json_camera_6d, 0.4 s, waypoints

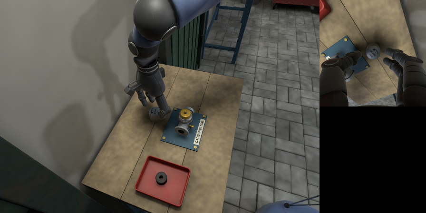R -18 3 681, 8 61 79, -57 -62 54, 62, tips 0 -43 177, 15 42 178, -15 42 178. Camera 599, -8 -61 -79
{"arm": {"position": [-0.018, 0.003, 0.681], "rotation": [-0.815, 0.496, -0.300, -0.574, -0.619, 0.536], "gripper": 0.062, "thumb": [0.000, -0.043, 0.177], "index": [0.015, 0.042, 0.178], "middle": [-0.015, 0.042, 0.178]}}

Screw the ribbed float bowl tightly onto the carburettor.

{"arm": {"position": [-0.015, 0.021, 0.704], "rotation": [-0.816, 0.494, -0.300, -0.573, -0.620, 0.536], "gripper": 0.063, "thumb": [0.000, -0.043, 0.177], "index": [0.015, 0.042, 0.178], "middle": [-0.015, 0.042, 0.179]}}
